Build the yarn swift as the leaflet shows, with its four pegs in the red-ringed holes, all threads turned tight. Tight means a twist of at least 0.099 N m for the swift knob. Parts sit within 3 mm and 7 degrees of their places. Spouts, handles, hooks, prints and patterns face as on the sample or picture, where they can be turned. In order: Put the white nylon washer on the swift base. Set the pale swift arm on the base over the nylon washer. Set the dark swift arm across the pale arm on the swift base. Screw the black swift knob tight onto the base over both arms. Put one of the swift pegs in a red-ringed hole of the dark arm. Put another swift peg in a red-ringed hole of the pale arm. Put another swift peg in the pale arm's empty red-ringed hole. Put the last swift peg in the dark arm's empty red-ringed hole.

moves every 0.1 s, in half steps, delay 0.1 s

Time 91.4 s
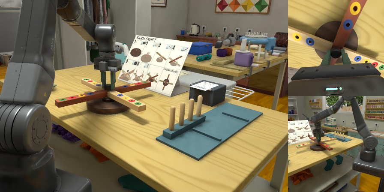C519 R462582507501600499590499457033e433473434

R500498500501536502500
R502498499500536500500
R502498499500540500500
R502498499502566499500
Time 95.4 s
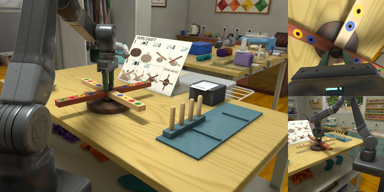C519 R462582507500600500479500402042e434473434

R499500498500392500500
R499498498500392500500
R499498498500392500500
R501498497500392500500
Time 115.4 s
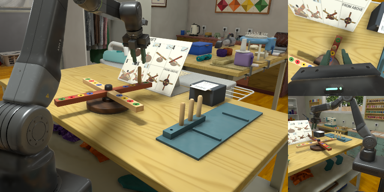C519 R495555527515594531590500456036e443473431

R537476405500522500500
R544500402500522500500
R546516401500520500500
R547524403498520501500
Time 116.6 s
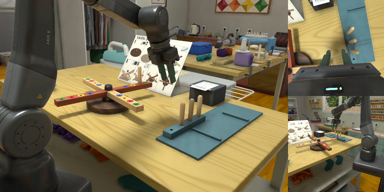C519 R525562465527594521559500420036e444463403

R539530415498512501500
R525530439499506498500
R515528465499504498500
R504516485
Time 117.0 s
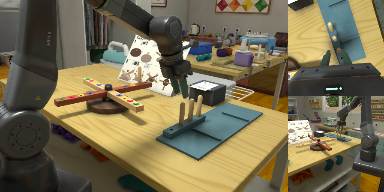C519 R533569447529594518551501414036e448463401

hold
hold
hold
hold
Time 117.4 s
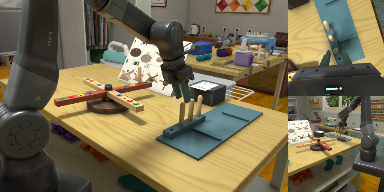C519 R534571445529594517550500414036e449464401

hold
R498498501
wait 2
R504512505
R509528511
R509542509
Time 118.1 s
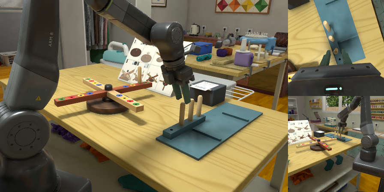C519 R535573446529594517550500414036e450464402

R503550503
R500542500
R497530499
R497520499
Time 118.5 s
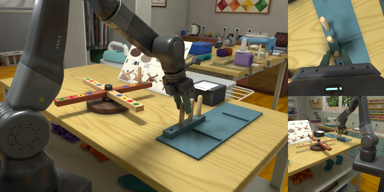C519 R536583448529594517550500414036e456467407

R497514499
hold
hold
R497498499500500500472
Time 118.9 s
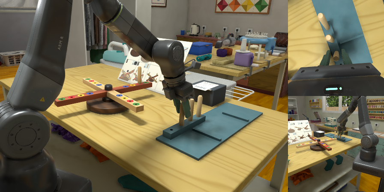C519 R536586447529594517550500414036e458468408

hold
hold
hold
hold
hold
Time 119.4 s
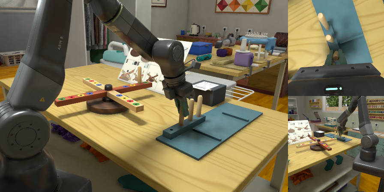C519 R536586447529594517550500414016e458468408

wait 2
R497480499
R496460502
R485444511500498500500
R471440524500496500500
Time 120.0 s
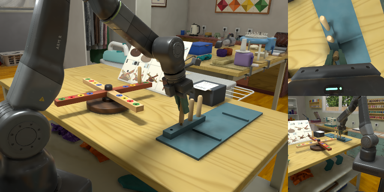C519 R536581448529594517550500414016e455467407

R451446543500492500500
R433454562500486500500
R424464571500480500500
R422470571502478499500
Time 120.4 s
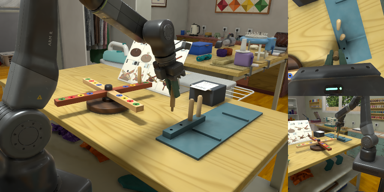C519 R526570457528594519556500417016e446463403

R423476573503476501500
R421480574501476502500
R421484574500476500500
R421486574500474500500
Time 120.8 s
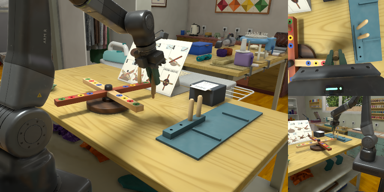C519 R509564473525594524569500428016e439462403

R421486574501474502500
R421488574501476502500
R420490572501476502500
R419492573500476500500
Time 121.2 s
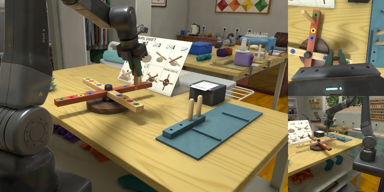C519 R492561490520594527582500442016e435463406

R419494575500476500500
R421496574503476501500
R420496572503476501500
R420496572501476502500
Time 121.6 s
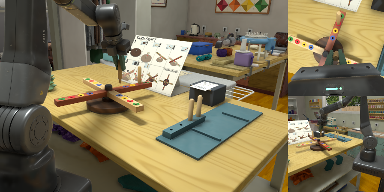C519 R472560509514594531592500460016e431465415

R420500572501476502500
R420502572500476500500
R422504571500476500500
R422508571503478501500
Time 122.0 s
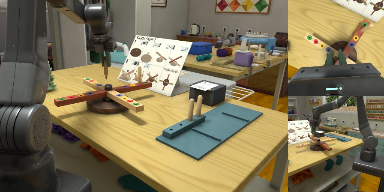C519 R456560523509594532597500476016e428467423

R425512568503482501500
R431516561500488500500
R450520544500494500500
R472522526
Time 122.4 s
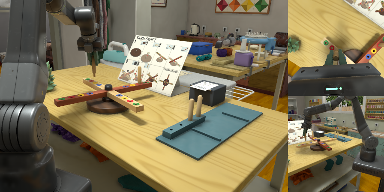C519 R440563539504594533599499489016e423473435

R489512509
hold
hold
hold
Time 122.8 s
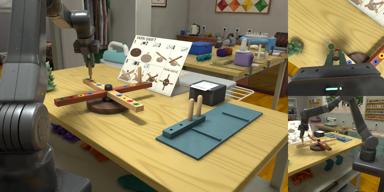C519 R435566543504594534599500490016e422475438

hold
hold
R502498495
R504498494
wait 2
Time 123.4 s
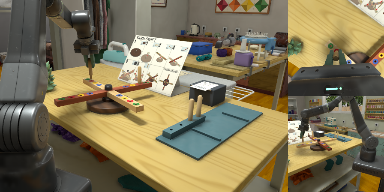C519 R436566542504594534599500490016e422475438

hold
R501500497
R502506499
R502510499
R502510499
R503508497
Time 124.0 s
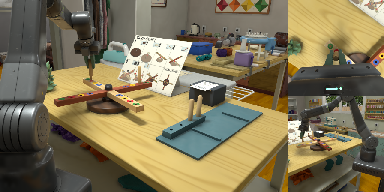C519 R436568543504594534599500490016e422476439

R503510497
R501510497
R499510498
R500510496
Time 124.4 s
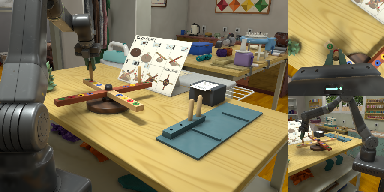C519 R436570543504594534599500490016e422476440

R500510496
R501508497
R501510497
R501512497
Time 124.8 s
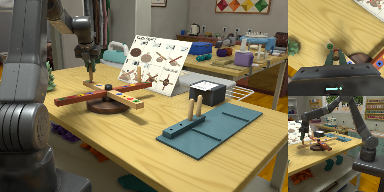C519 R436573543504594534599500490016e422477441

R501512497
R501514497
R501514497
R501514497
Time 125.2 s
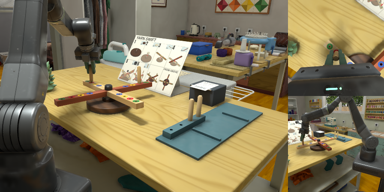C519 R436575543504594534599500490016e422477441

R501516497
R501516497
R501498497
hold
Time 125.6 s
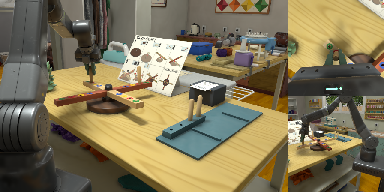C519 R436576543504594534599500490016e422478442

hold
hold
hold
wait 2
R501494497
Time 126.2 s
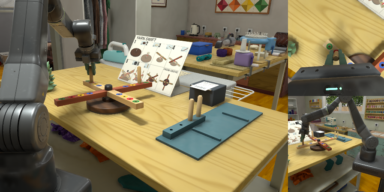C519 R436576543504594534599500490016e422478442

R501488497500498500520
hold
R500494496
hold
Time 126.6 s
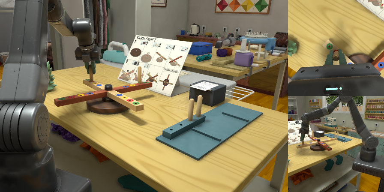C519 R436575543503594534600500491016e422477441

hold
hold
hold
hold
R500476491
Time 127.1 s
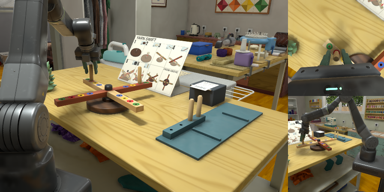C519 R436574543503594534600500491036e422477441

R501452482501502502503
R507430471
R519422459500504500500
R544434446500508500500
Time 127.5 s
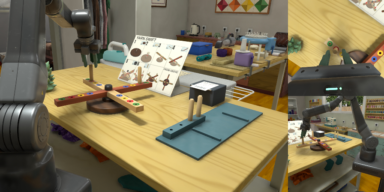C519 R438561537504594534599500489039e423472432

R565456434500514500500
R579476430500520500500
R583490431500522500500
R586500432499524498500
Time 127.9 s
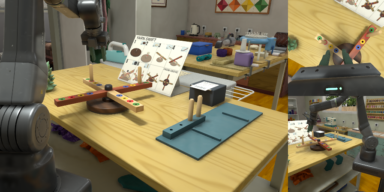C519 R452555524507594533597501478039e427467422

R586504433499524498500
R586506433500524500500
R586508433500524500500
R586510433499524498500
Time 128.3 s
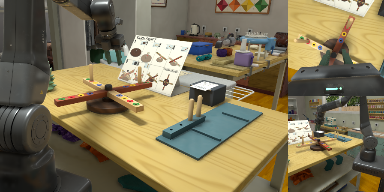C519 R471556510513594532592501460039e431464414

R586512433499524498500
R585512434500524500500
R585512436500524500500
R585512436499524498500
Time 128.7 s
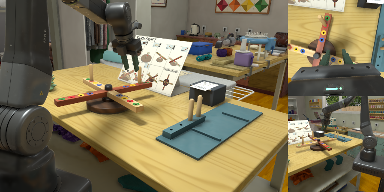C519 R490559496518594529583501444039e435463409

R585512434499524498500
R585514434500524500500
R585514434500526500500
R585514434497526499500
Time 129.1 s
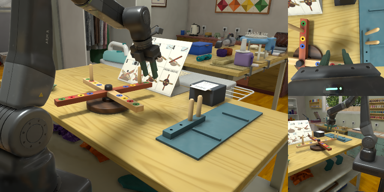C519 R510562481523594525571501430039e440463407

R585514434497524499500
R585514434499522498500
R583514435499522498500
R579516437500518500500
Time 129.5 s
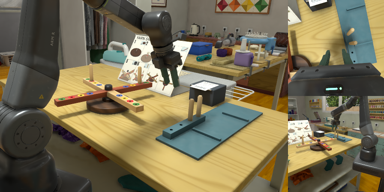C519 R529566467528594519557500418039e447465407

R573518442500512500500
R551522458
R530522474
R512512488
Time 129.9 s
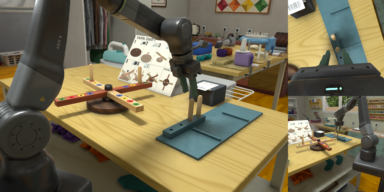C519 R543570456528594517551501414039e456467408

R500502496
hold
hold
hold
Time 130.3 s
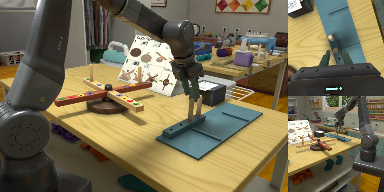C519 R544571455529594517551500414039e457468408

hold
R496498502
R495498502
hold
hold
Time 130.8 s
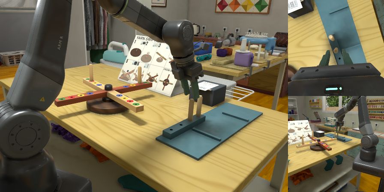C519 R543571456529594517551500414039e457468408

hold
R504512505
R512526508
R510540507
R503548503
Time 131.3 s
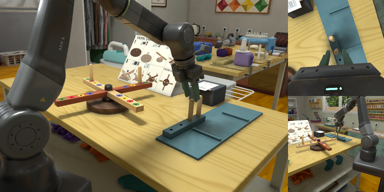C519 R545574457529594517551500414039e459469410

R500544500
R497530499
R497520497
R497512499
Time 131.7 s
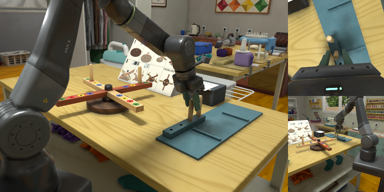C519 R546584457529594517551500414039e464472414

R497506499
hold
R497498499
R497498499500500500469
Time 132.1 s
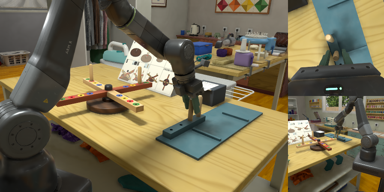C519 R546586457529594517551500414039e465472415

hold
hold
hold
hold
hold
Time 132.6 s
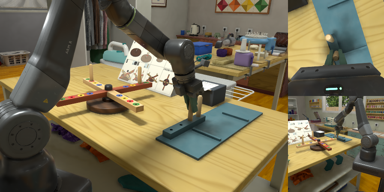C519 R546586457529594517551500414016e465472415

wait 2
R497480499
R497460499
R487446501
R472442506499496498500
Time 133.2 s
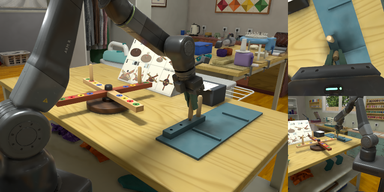C519 R546582457529594517551500414016e463471413

R446446515499488498500
R420456522500482500500
R407464526501480502500
R403472528501478502500
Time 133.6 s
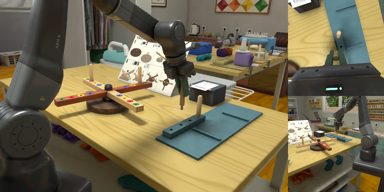C519 R535570461528594519558499418016e452466408

R403478528500478500500
R403482528500478500500
R401486528501478502500
R402488530501478502500
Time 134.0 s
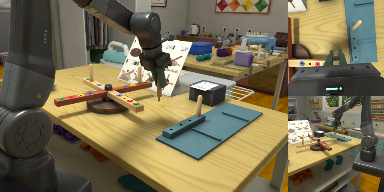C519 R514565467525594523570499429016e440462401

R405494529500480500500
R415500525500482500500
R437510517
R465518509501496502500
